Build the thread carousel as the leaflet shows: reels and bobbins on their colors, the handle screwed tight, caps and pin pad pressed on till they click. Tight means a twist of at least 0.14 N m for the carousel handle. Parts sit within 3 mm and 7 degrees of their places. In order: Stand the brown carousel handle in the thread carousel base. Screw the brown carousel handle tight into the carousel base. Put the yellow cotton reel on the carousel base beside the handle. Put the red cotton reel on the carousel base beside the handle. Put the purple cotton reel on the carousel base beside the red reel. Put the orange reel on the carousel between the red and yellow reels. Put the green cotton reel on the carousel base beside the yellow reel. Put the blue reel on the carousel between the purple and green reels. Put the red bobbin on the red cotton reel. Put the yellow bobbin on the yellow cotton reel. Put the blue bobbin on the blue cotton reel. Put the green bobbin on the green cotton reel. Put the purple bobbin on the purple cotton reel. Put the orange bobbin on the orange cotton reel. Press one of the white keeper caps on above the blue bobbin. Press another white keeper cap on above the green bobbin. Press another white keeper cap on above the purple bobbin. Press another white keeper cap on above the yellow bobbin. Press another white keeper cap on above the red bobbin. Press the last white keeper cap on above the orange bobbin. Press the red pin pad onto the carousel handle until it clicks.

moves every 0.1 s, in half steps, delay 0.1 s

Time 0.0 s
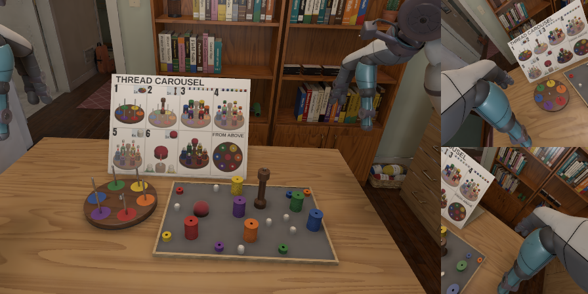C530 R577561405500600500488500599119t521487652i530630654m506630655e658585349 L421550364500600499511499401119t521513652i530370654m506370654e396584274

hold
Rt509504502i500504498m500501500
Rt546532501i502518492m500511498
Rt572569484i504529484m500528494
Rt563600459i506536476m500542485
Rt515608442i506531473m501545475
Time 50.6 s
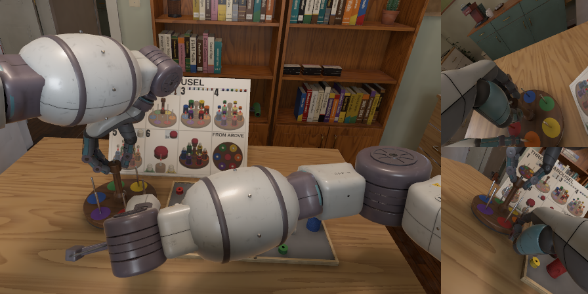C530 R464629369496596528489472595000t544596617i540636649m508550580e580576357 L440598398500600500598500521022t522463653i533422654m509420654e414529302

L499504499501618499500t500486496i499506498
L497504500501618499500t500484495i499506498m499508497
L496504499501618499500e433536393
L496502499501610499500
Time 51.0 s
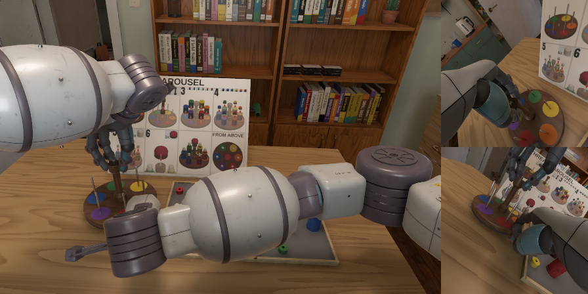C530 R464629369496596528489472595000t544596617i540637650m508550580e580576357 L440599398499600499582500443021t522463653i533423654m509421654e400534283

L496502499503602497500
L494502500503594497500e467532430
L494502500503586497500
Ri500492503 L494502503501580499500
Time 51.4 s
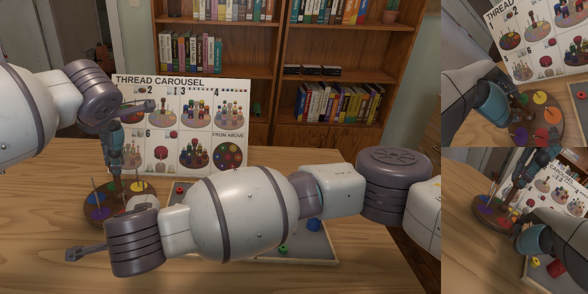C530 R464629369496596528489472595000t544596617i540637650m508550580e580577357 L440599397499600499525499403020t523463653i534423654m508421654e393540269

L494502503500576497500e489516476
L494502503500574497500
L494502503500572497500
L496502504500568497500e499540516
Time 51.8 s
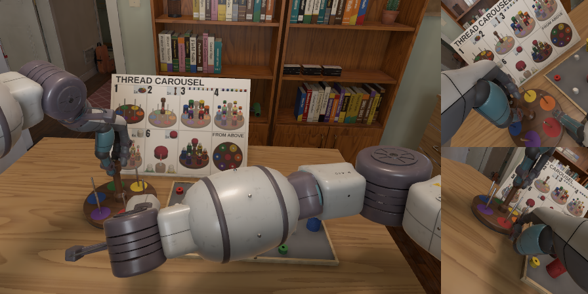C530 R464629369496596528490472595000t544596617i540636650m508550580e580576357 L440599397499600500473499404020t523463653i534423654m508421654e392543267

L496502504500546497500
Ri499492502 L496502504500520497500
Lt497484496i499507498m500506498
hold
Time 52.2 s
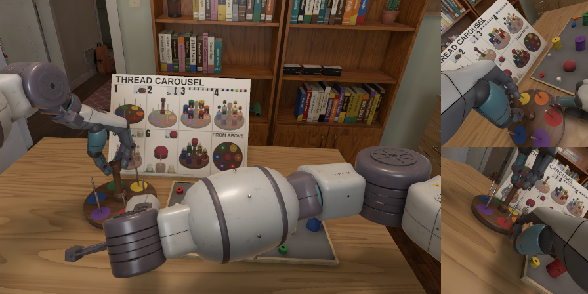C530 R464629369496596528490472595000t544596617i540636650m508550580e580577357 L440599397500600500448500414020t524463653i534422654m508422654e392547269

Lt498487497i499505499m500505499
Lt499495499i499502500m500502500
L496500504t501500500i500499500m500500499
L496500504500498500500t500501500
L497500503500494500500m500499499
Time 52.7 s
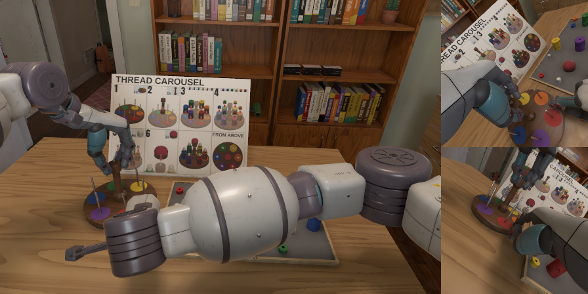C530 R464629369496596528490472595000t544596617i540636649m508550580e580577357 L440598398500600500448500414023t524464653i534421654m509421654e392547269

L499502501500472500500t500501499i500499499
L499502501500446500500t500502499i500498499m500497500
L501500501500430500500t499507500i499493500m500493501
L501500501500426500500t498508500i499490501m500492501
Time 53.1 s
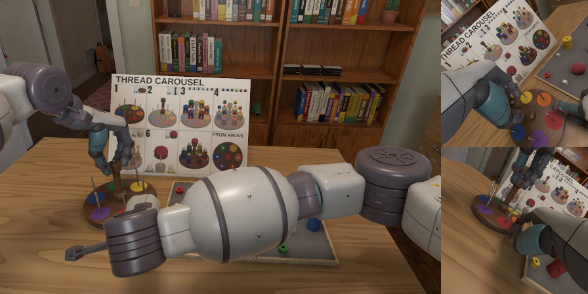C530 R464629369496596528490472595000t544596617i540636649m508550580e580577357 L439598398500600500466500406026t524466653i534419654m509420653e391546267

L501502501501424501500i500492501
L501502501501422501500t499503500i500497500m500497500
Ri499493503 L501502501501416501500
L503502503501408501500e523478554
